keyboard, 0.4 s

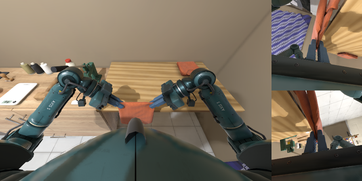R 76 350 223, -71 70 -6, 0 -8 -100, 7. L -67 346 220, 70 71 -5, 0 8 100, 7. Base. Head 0 49. Camera 1279, 0 75 66, 100 0 0

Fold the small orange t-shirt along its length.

R> f5 w20 k1 x2 L> f4 w19 k1 x2
